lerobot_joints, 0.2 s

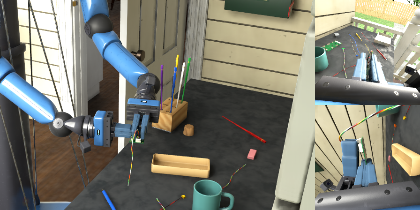R joints -1 -15 79 143 -31 123, 504 -136 155, 94 33 0, -1 1 -100, 0. L joints -27 14 63 84 -42 85, 532 -177 180, 33 -91 -24, -94 -34 0, 13. Torso joints 845. Base. Camera 1034 -1180 799, -37 82 -43, 90 43 5
{"right_j1.pos": -1.4, "right_j2.pos": -14.7, "right_j3.pos": 78.7, "right_j4.pos": 143.1, "right_j5.pos": -31.2, "right_j6.pos": 123.2, "right_grip.pos": 0, "left_j1.pos": -26.6, "left_j2.pos": 13.7, "left_j3.pos": 62.8, "left_j4.pos": 83.7, "left_j5.pos": -42.1, "left_j6.pos": 85.4, "left_grip.pos": 13, "t1.pos": 845.0, "forward.pos": 0.0, "left.pos": 0.0, "turn_left.pos": 0.0}

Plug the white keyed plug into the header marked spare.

{"right_j1.pos": -1.4, "right_j2.pos": -14.7, "right_j3.pos": 78.5, "right_j4.pos": 143.5, "right_j5.pos": -31.5, "right_j6.pos": 122.2, "right_grip.pos": 0, "left_j1.pos": -26.7, "left_j2.pos": 13.7, "left_j3.pos": 62.8, "left_j4.pos": 83.5, "left_j5.pos": -42.1, "left_j6.pos": 85.5, "left_grip.pos": 3, "t1.pos": 845.0, "forward.pos": 0.2, "left.pos": -0.1, "turn_left.pos": 0.0}
